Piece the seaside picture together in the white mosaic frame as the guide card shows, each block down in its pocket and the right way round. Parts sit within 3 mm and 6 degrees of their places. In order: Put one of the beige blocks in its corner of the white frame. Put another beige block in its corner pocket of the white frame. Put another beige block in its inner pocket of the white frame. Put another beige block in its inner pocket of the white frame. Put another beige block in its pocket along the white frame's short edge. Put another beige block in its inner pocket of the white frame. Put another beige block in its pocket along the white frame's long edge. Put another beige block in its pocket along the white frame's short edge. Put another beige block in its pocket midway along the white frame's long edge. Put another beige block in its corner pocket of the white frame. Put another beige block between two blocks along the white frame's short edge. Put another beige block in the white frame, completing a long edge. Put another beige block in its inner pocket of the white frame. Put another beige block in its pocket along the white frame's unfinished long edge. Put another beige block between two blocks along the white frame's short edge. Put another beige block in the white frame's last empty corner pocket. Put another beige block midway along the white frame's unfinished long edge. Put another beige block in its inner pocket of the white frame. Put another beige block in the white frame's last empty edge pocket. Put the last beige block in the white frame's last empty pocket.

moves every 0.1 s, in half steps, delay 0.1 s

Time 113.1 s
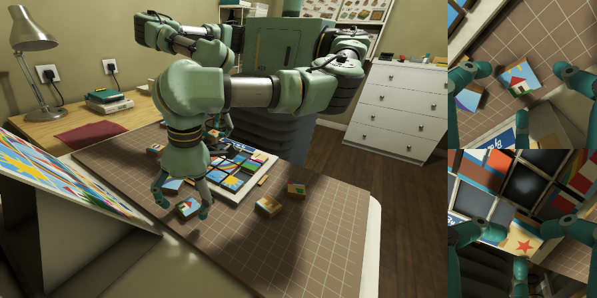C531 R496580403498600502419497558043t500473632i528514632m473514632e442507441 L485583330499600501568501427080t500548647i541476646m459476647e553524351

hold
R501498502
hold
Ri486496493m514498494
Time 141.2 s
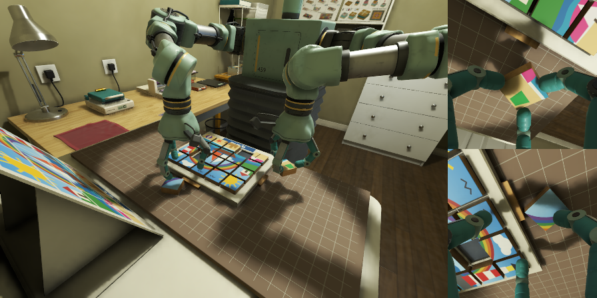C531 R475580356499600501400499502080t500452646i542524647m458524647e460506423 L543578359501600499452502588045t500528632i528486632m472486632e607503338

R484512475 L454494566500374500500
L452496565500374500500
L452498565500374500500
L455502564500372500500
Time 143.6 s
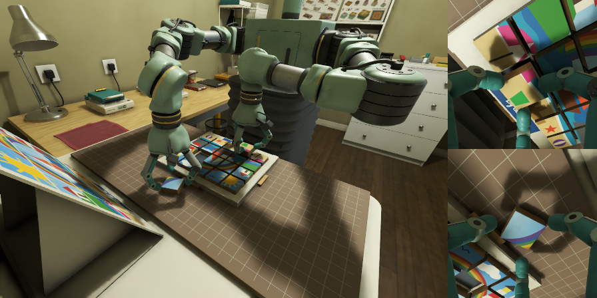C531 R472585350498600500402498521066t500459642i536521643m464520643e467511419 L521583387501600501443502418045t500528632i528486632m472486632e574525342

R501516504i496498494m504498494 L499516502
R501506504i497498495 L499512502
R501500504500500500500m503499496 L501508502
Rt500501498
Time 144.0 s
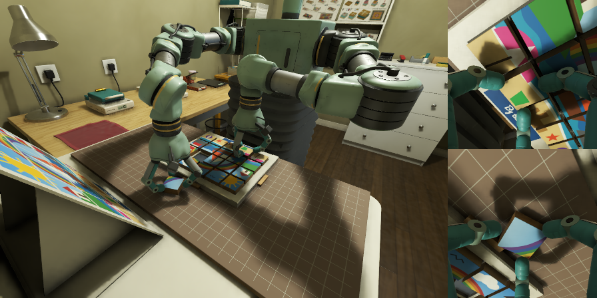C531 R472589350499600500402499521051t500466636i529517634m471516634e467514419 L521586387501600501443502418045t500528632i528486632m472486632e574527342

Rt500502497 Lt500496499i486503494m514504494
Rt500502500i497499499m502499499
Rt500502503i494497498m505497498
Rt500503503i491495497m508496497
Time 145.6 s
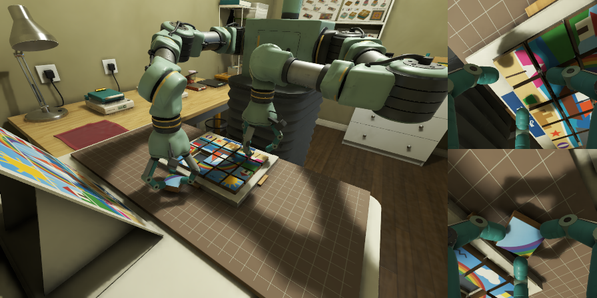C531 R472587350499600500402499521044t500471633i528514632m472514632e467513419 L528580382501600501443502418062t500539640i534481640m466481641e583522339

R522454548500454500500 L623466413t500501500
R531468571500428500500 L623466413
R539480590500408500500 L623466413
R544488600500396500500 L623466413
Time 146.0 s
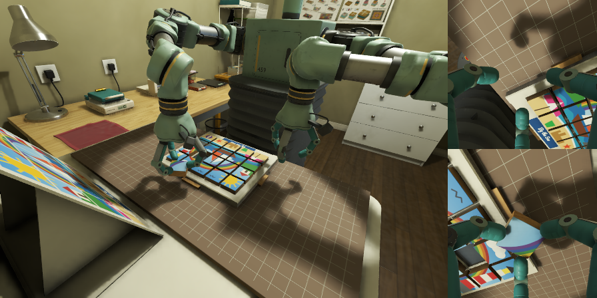C531 R475579357498600500400498494044t500471633i528514632m472514632e461505423 L550574366501600501443501418061t500539640i533481640m467481640e610517338

R547496603500392500500 L623466413
R547502603502392501500 L622466410
R542510593502402499500 L611470419
R534516576502420499500 L590474434
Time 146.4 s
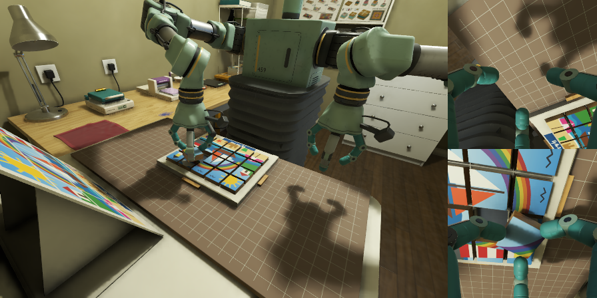C531 R482579373498600499421497439044t500471633i528514632m472514632e452499432 L569569352501600501443502418061t500539640i533481640m467481640e636513345

R524516553501446498500 L562482458
R512510531 L533488478
R504504514500488500500
hold
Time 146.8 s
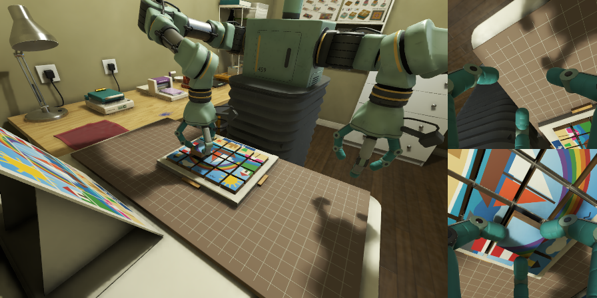C531 R486581381499600498442498418044t500471633i528514632m472514632e448498436 L580567345501600502443502418061t500539640i533481640m467481640e649512352

hold
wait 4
R499498502
hold
hold
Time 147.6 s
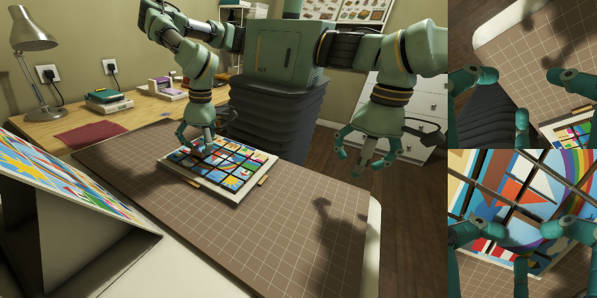C531 R486581381499600499443498418044t500471633i528514632m472514632e448498436 L580567345501600501443502418061t500539640i533481640m467481640e649511352

R498508501
R498518501501500498500
R498524501i487496494
R499522502
R499516502
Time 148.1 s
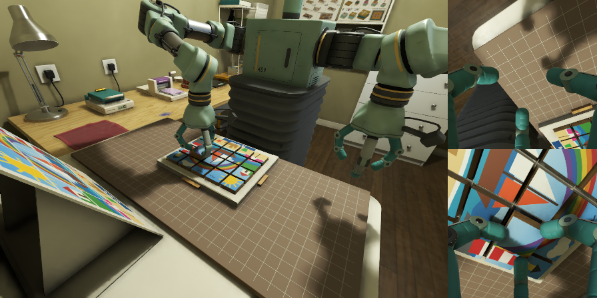C531 R486583381499600499443499418044t500471633i528514632m472514632e448500435 L580567345501600501443502418061t500539640i533481640m467481640e649511352

R499512502
hold
hold
hold
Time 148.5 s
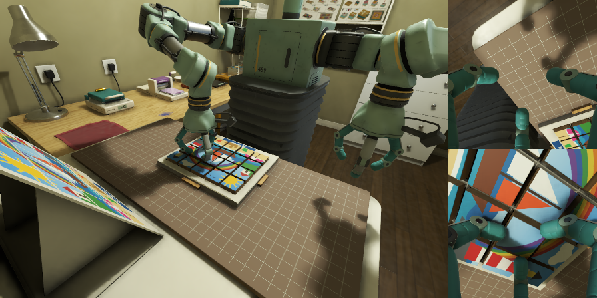C531 R486586381500600499443499418045t500471633i528514632m472514632e448502435 L580567345501600501443502418061t500539640i533481640m467481640e649511352

L499498502
Ri487497494
hold
Rt500502499i493498497m507498497
Rt500499500i500499500m501500500
Rt500498500i501501502m499501501
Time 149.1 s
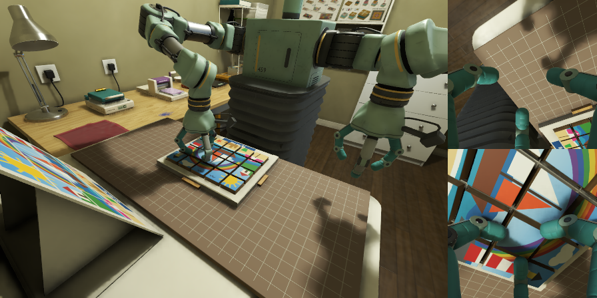C531 R486587381500600499443499418045t500471632i528514632m472514632e448502435 L580567345501600501443502418061t500539640i533481640m467481640e649511352

R501492504t500497500i503502503m497502502
R501482504t500496500i504503505m496502504
R501466504t500495505i505504508m493504509
R501462502t500494507i506505508m496504506
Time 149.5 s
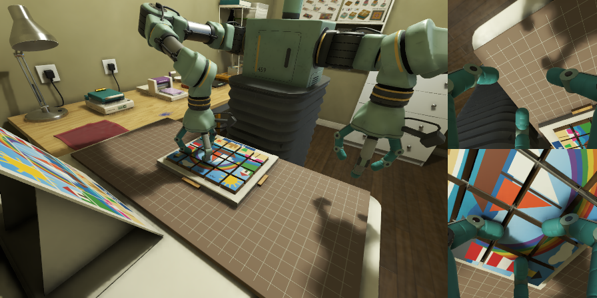C531 R486586381500600499443499418051t500468633i531515636m469515635e448502435 L580567345501600501443502418061t500539640i533481640m467481640e649511352

Ri502503503
Ri500501500
Rt500498502
Rt500499500i499500499
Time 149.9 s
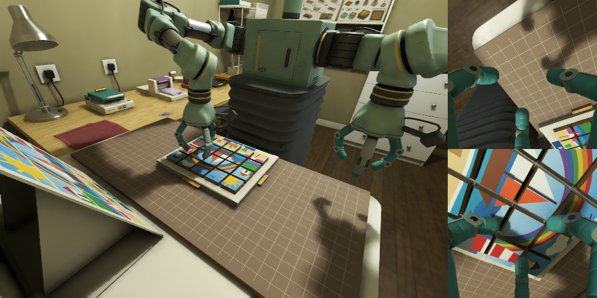C531 R486582381500600499443499418061t500463639i534519641m466519640e448499436 L580567345501600501443502418061t500539640i533481640m467481640e649511352

Rt500500499
R496496507t500499500
R486492521500502500500t500499501
R471488544500506500500
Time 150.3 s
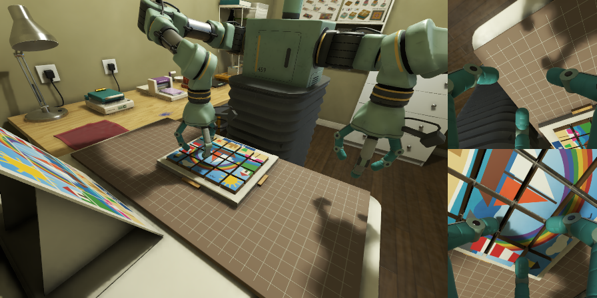C531 R486581381500600499443499418061t500462640i533519640m466519640e448499436 L580567345501600501443502418061t500539640i533481640m467481640e649511352

R445480576500510500500
R426474606500514500500e431482603
R410468624500516500500e424482628
R408466632500518500500
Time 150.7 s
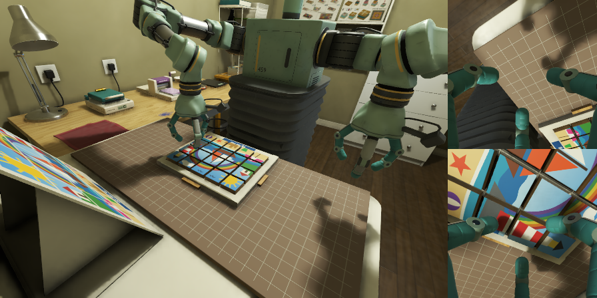C531 R477579392499600499439499421061t500461641i533519640m466519640e441496445 L580567344501600501443502418061t500539640i533481640m467481640e649511352

R406466633499518502500
R407468634500518500500
R406468633500518500500
R406466633500518500500
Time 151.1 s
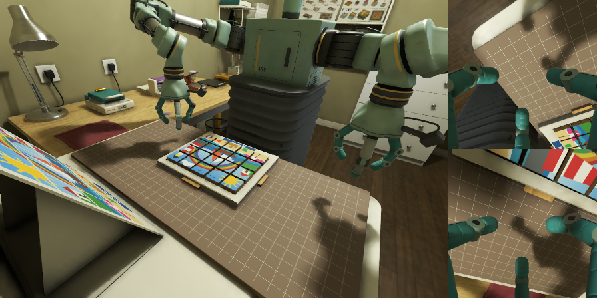C531 R462574413499600498431498427061t500461641i533519640m466519640e430493469 L580567345501600501443502418061t500539640i533481640m467481640e649511352

R406468633502518501500
R410468630502518501500
R424474611502514501500
R442478585502512501500
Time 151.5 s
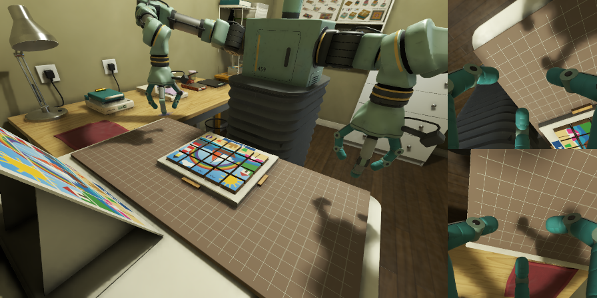C531 R446569434499600498424498435061t500461641i533519640m466519640e426492496 L580567345501600501443502418061t500539640i533481640m467481640e649511352

R467486551
R485492525
hold
R499498502
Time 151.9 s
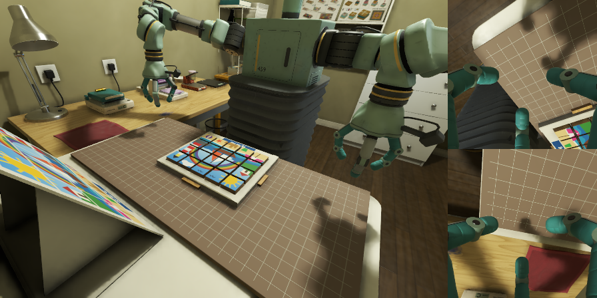C531 R440567442499600499422498438061t500461641i533519640m466519640e426493510 L580567345501600501443502418061t500539640i533481640m467481640e649511352

hold
hold
hold
hold
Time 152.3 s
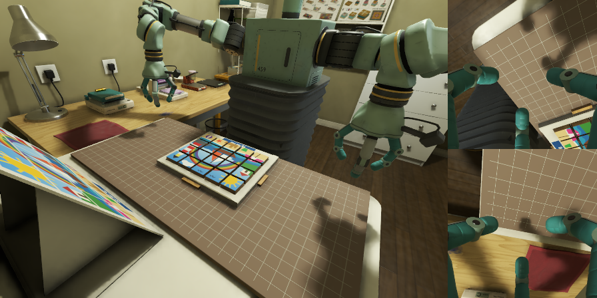C531 R440567442499600499422498438061t500461641i533519640m466519640e426493510 L580567345501600501443502418061t500539640i533481640m467481640e649511352

hold
hold
hold
hold
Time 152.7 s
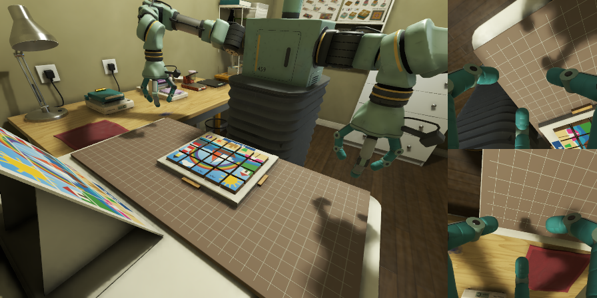C531 R440567442499600499422498438061t500461641i533519640m466519640e426493510 L580567345501600501443502418061t500539640i533481640m467481640e649511352

done
